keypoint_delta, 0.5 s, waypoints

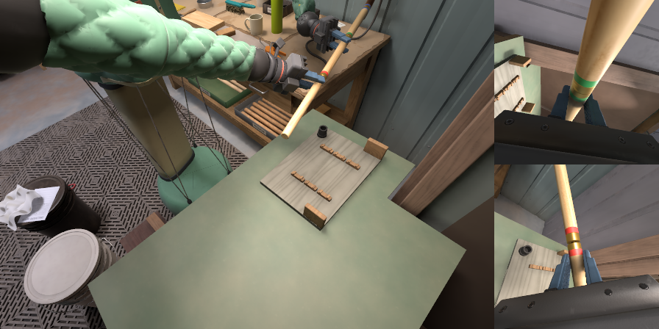R 165 450 625, 88 45 14, 47 -85 -24, 23. L 299 458 839, 48 -1 -87, 0 -100 1, 25. Camera 752, -7 80 60, 100 9 0

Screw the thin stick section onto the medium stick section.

R521475492467525517454573523 L500499500499526499500476501
